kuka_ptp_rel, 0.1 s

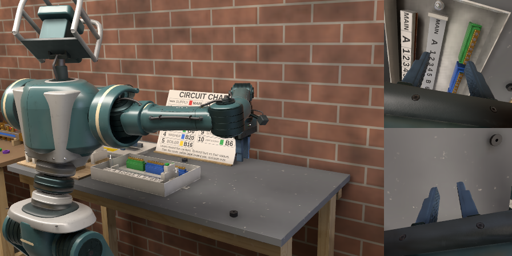R joints 112 84 -108 109 -86 93 -65, 381 -426 144, 0 0 -100, -100 0 0, 30. L joints 85 34 -85 112 -92 94 -13, 397 95 110, -1 -1 -100, 100 -1 -1, 58. Torso joints 413. Base. Camera -846 -1101 569, 79 57 -23, 57 -82 -3

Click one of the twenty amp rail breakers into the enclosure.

L: PTP_REL {A1 -0.29, A2 4.45, A3 0.37, A4 0.40, A5 0.04, A6 -0.06, A7 -4.05}
